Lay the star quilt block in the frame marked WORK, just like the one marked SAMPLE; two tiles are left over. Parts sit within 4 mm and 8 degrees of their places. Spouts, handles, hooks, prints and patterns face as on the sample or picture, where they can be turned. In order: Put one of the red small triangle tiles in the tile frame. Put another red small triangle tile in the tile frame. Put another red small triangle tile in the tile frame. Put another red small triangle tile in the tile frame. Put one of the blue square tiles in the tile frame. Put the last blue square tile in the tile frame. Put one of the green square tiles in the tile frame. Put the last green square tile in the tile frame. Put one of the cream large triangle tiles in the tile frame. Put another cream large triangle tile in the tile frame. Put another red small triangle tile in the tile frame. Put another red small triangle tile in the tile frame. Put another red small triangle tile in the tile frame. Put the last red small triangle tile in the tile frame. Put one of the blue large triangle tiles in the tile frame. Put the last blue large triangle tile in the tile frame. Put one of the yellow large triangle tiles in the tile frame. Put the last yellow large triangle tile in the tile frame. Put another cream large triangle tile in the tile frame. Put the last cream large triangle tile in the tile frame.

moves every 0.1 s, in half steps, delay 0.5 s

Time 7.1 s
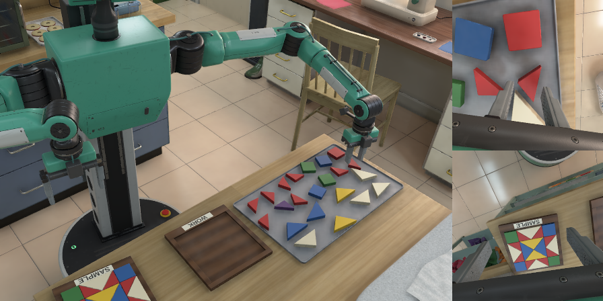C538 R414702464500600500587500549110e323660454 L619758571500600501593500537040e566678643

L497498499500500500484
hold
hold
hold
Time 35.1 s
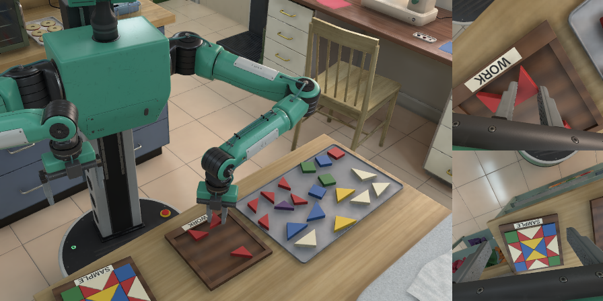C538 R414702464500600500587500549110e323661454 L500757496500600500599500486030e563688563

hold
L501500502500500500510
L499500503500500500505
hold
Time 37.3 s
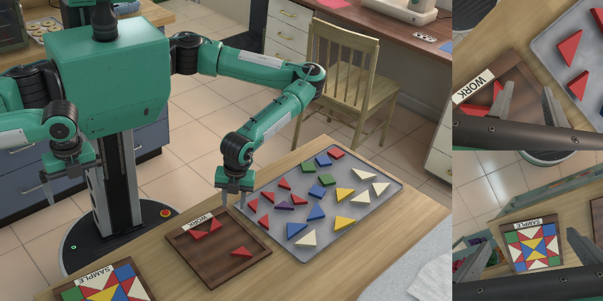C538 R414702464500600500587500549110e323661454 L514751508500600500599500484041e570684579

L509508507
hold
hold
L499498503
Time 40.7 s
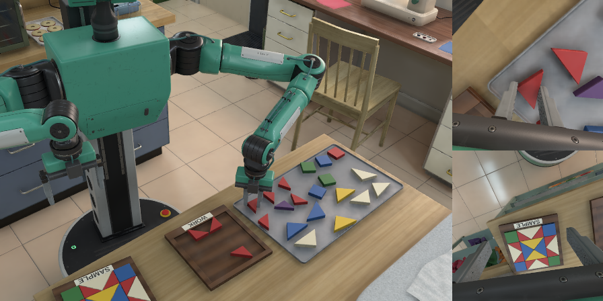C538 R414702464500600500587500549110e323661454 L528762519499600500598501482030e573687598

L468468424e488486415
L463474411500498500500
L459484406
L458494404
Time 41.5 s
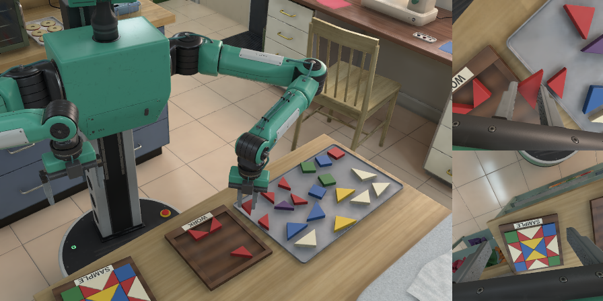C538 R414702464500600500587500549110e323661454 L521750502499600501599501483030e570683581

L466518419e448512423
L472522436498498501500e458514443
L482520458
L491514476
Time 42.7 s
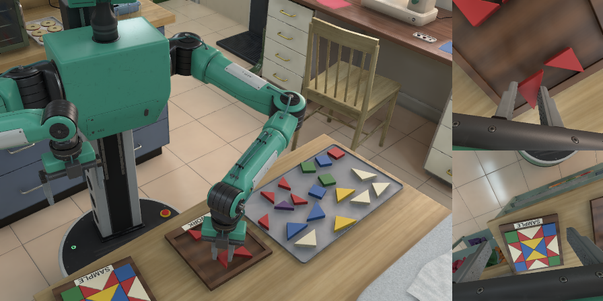C538 R414702464500600500587500549110e323661455 L504756461499600500599501486030e550688542

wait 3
L499504503
L499510503
L501516502
L501518502
L501514502
L501510502
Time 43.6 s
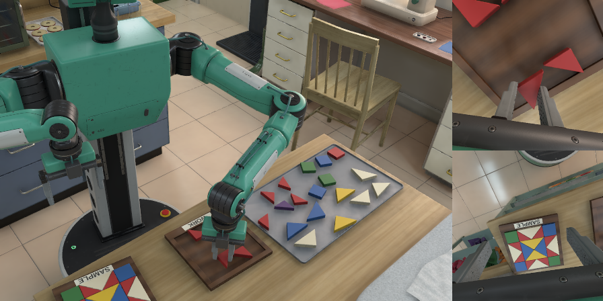C538 R414702464500600500587500549110e323661455 L504756461499600500599501486030e550688542

L501506502
L501504502
L501502502
L501502502500500500510
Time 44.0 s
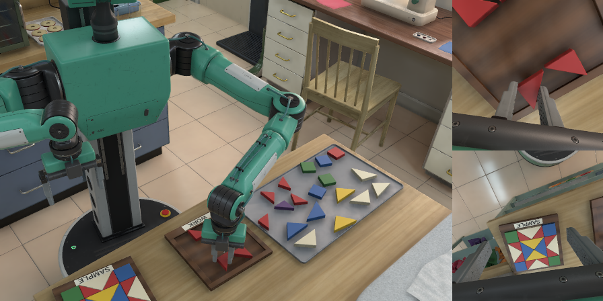C538 R414702464500600500587500549110e323661455 L504759461499600500599501486030e550690542

L501500502500500500505
hold
hold
hold
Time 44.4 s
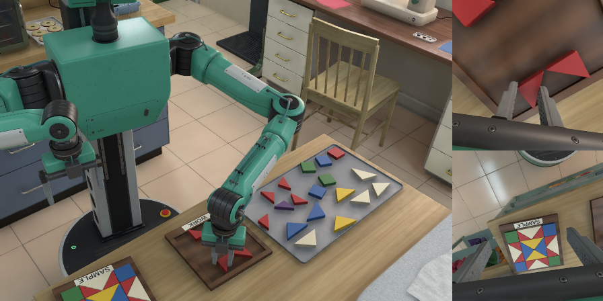C538 R414702464500600500587500549110e323661455 L504761461499600500599501486030e549691542

hold
L499490503
L501480504
L508466510
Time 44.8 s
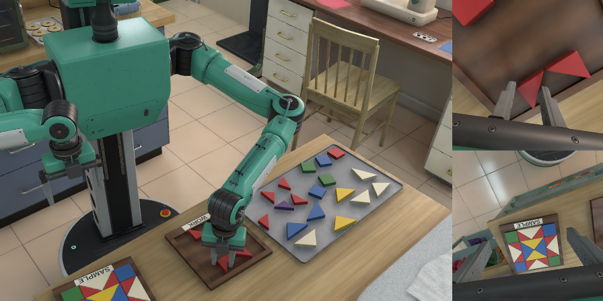C538 R414702464500600500587500549110e323661455 L504762461499600500599501486035e549691542

L515460518500502500500
L528460530500504500500
L544466544500506500521e536476544
L561470561500508500500
L571474572500510500500
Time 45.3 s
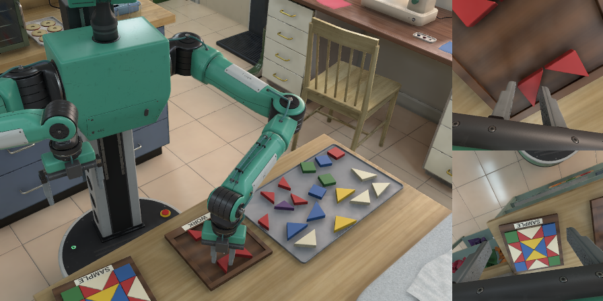C538 R414702464500600500587500549110e323661455 L504759461499600500599501486035e549690542

L577486576500512500500
L579494575500512500500
L576498574500512500500e537490584
L576498574502512499500
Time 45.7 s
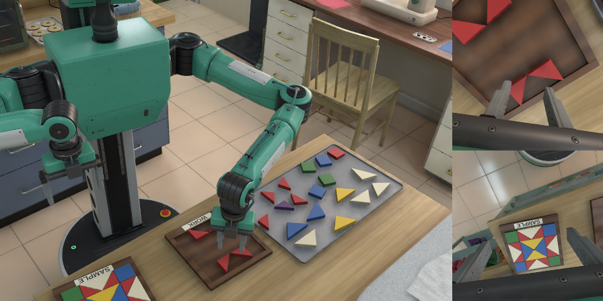C538 R414702464500600500587500549110e323661455 L511752468499600500599501483056e555686548

L574498575502510499500
L574498575500510500500
L574500575500512500500
L576500574500512500500e512492585
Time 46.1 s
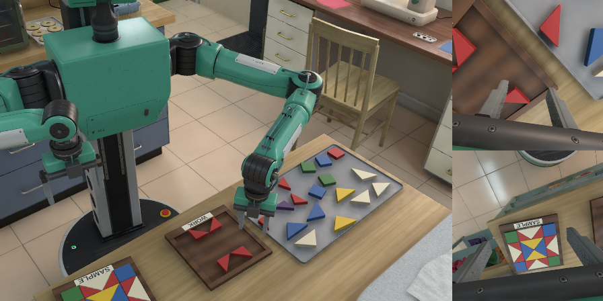C538 R414702464500600500587500549110e323661455 L528749483499600500597501475056e565684566

L576500574502510499500
L576500574502510499500
L575506577500512500500
L576506572500512500500
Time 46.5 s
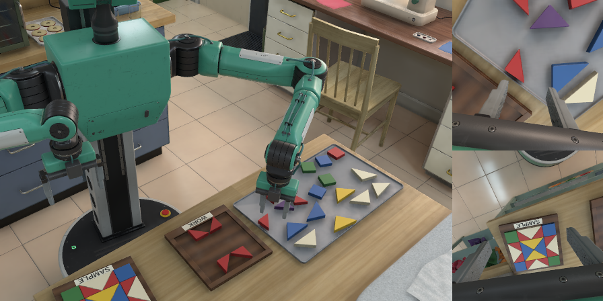C538 R414702464500600500587500549110e323662455 L543749498499600500594501467056e571682584

L576512574499512498500
L571516572499510498500
L562520565500508500500
L551520552502508499500
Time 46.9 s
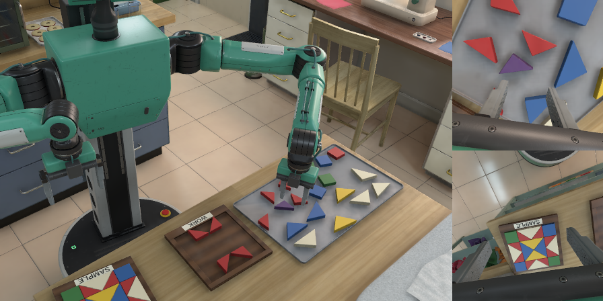C538 R414702464500600500587500549110e323660454 L559750514499600501591501459056e573681603

L535520536
L521514522500504500500
L508508510
hold
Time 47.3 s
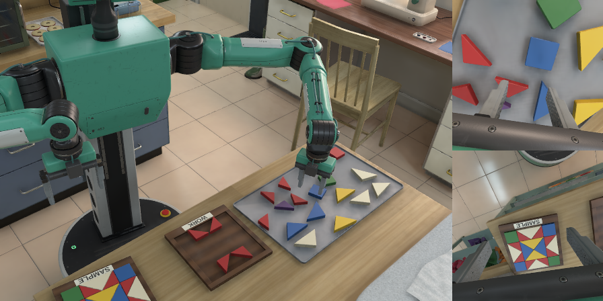C538 R414702464500600500587500549110e323660454 L575753529499600500588501452056e573681619

L498498501
hold
hold
hold
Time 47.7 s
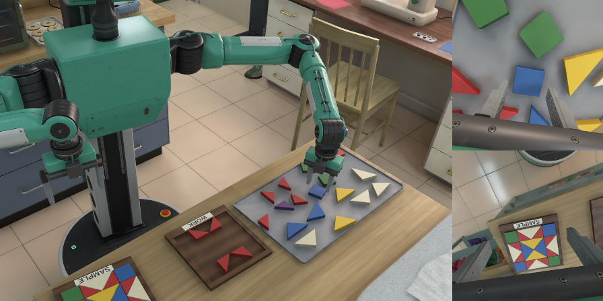C538 R414702464500600500587500549110e323660454 L582757535499600501586501449056e571681625

L497496499
hold
L496498500
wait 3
L498506501
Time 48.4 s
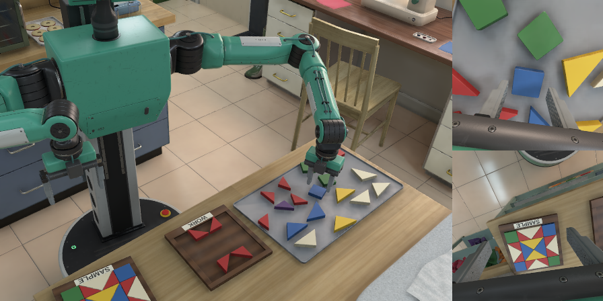C538 R414702464500600500587500549110e323660454 L582757535499600501586501449056e571681626

L498516501
L498524501
L500522500
L498514501
L498504501
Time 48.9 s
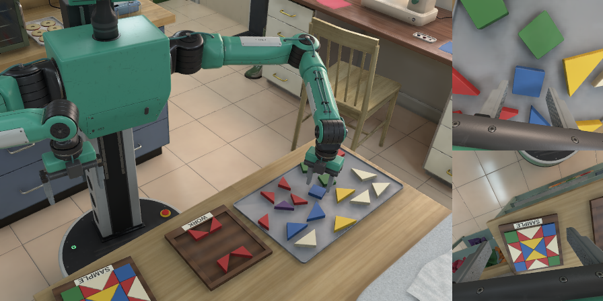C538 R414702464500600500587500549110e323660454 L582757535499600501586501449056e571681625

hold
L498498501499500498484
hold
hold
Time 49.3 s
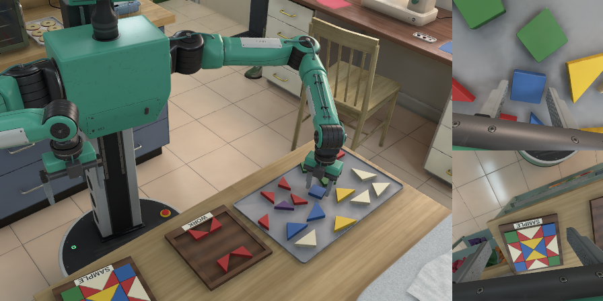C538 R414702464500600500587500549110e323660454 L582762535499600501586501449056e572683625

hold
L498498501500500500493
L498498501500500500504
hold
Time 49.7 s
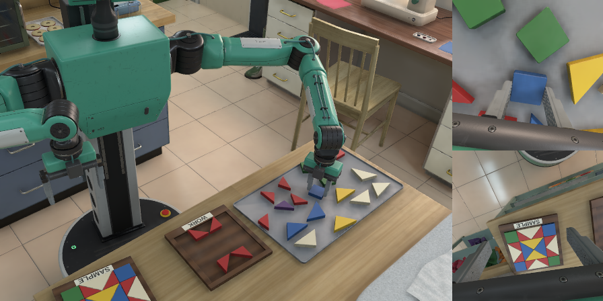C538 R414702464500600500587500549110e323660454 L582762535500600500586501449045e572683625

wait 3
L498488501
L497478499e502490495
L492464495
L482454485500502500500
L466454472500504500500
L452462456500506500500
L434470437500508500500
L422474427500510500500
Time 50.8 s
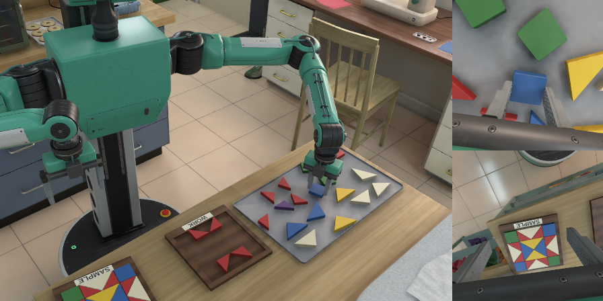C538 R414702464500600500587500549110e323661454 L582760535500600500586501449045e572682625

L415484420500512500500e506498412
L415492420500512500500e502500408
L417498420500510500500e498500401
L416500422500510500500
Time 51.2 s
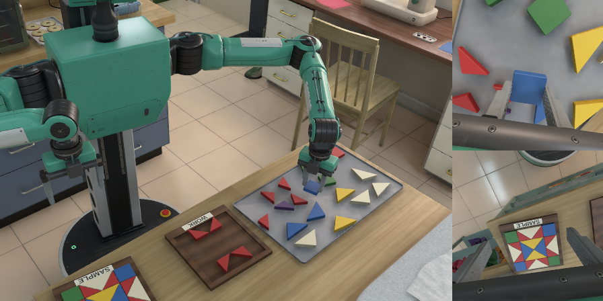C538 R414702464500600500587500549110e323661454 L574751528500600500584500446045e572681621

L415498420500512500500
L416496422498512501500
L416496422498510501500
L418498422498510501500e468506397
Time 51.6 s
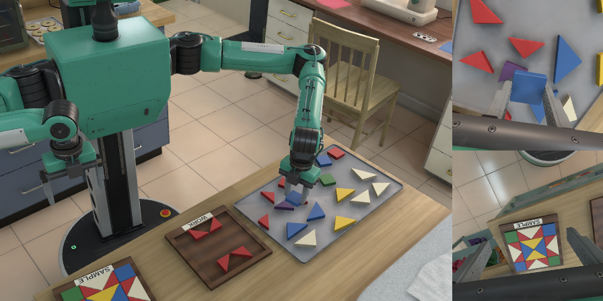C538 R414702464500600500587500549110e323661454 L557749511500600501580501439045e574681604

L417498420500512500500e465500398
L417498420500512500500
L416502422500510500500
L416502422498510501500
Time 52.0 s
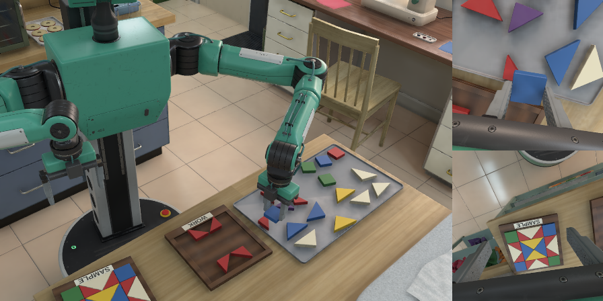C538 R414702464500600500587500549110e323661454 L540749494500600501574501433045e571682584

L417512424498512501500
L421514425498512501500e435510411
L431518434497508499500e437508421
L442520447497506499500
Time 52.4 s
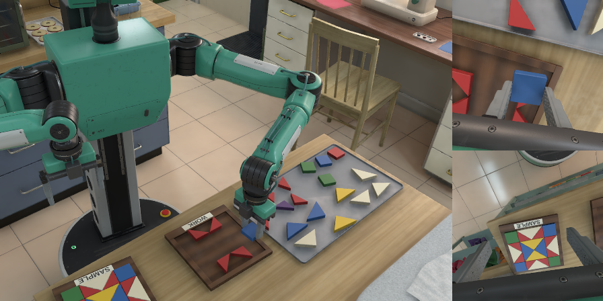C538 R414702464500600500587500549110e323662455 L523749477500600501569501427045e564683563

L462520465500506500500
L480514480
L491506493
L497502499
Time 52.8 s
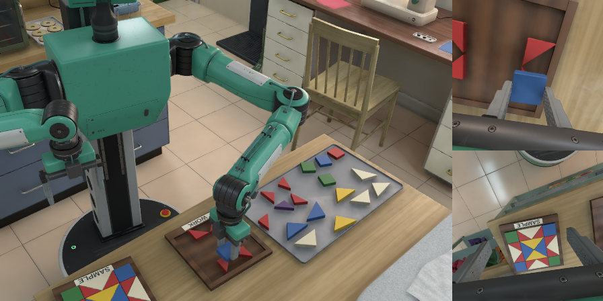C538 R414702464500600500587500549110e323661455 L506752461499600501563501422045e552685544

hold
hold
hold
hold
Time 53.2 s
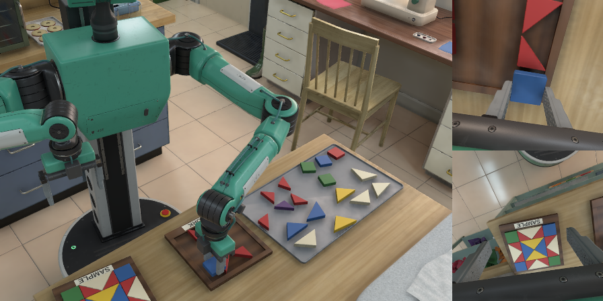C538 R414702464500600500587500549110e323661454 L498756454500600501560501420045e543687535

hold
L502498506
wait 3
L501504502
L501510502
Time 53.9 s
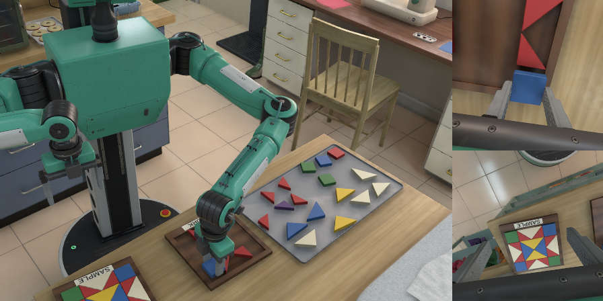C538 R414702464500600500587500549110e323661455 L498756453500600501560501420045e543688534

L501514504
L501512504
L501510504
L501506502
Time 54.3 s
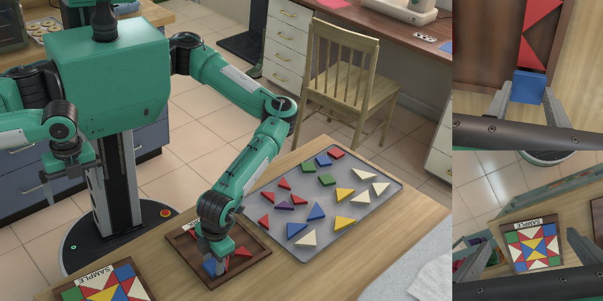C538 R414702464500600500587500549110e323661455 L498756454500600501560501420045e543688534

L501506502
L501506502
L501506502
L501504502
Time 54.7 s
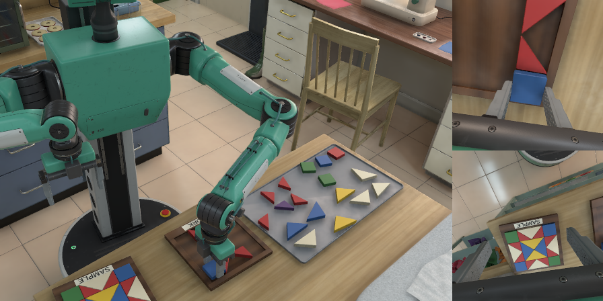C538 R414702464500600500587500549110e323661455 L498759454500600501560501420045e543689535

L501502502
L501502502498500501510
L501500502498500501505
L501500504500500500500
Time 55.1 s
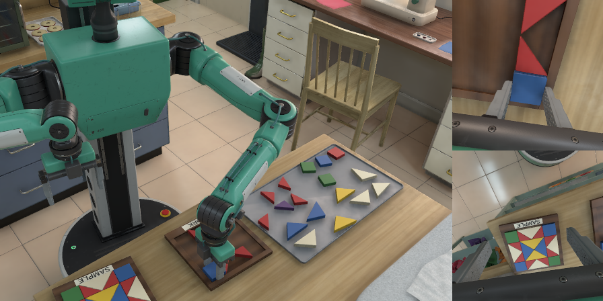C538 R414702464500600500587500549110e323661455 L498761454500600501560501420045e543690534

hold
hold
hold
hold
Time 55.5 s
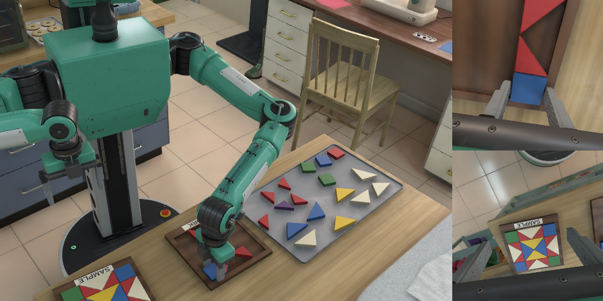C538 R414702464500600500587500549110e323661454 L498762454500600500560501420055e543691535

hold
hold
hold
L501488502
L501478504
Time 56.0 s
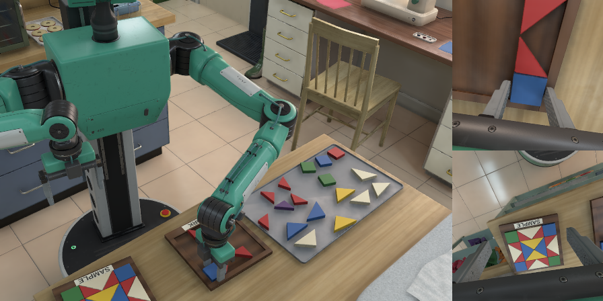C538 R414702464500600500587500549110e323661455 L499762454500600501560501420050e543691535

L506466511
L514460520500502500500e518476515
L529460538500504500500e533474531
L542466555500506500506e546480549
L557470573500506500500e557484568
L566476587500506500500e563484583
L573484595500508500500
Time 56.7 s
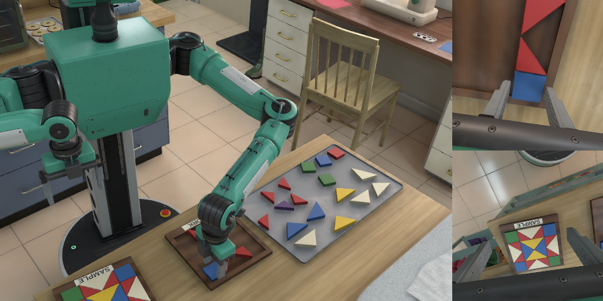C538 R414702464500600500587500549110e323661454 L499758455500600501560501420050e544689535

L573494595500510500500
L571498593502508499500
L571500593502508499500
L571500593502508499500e538490603
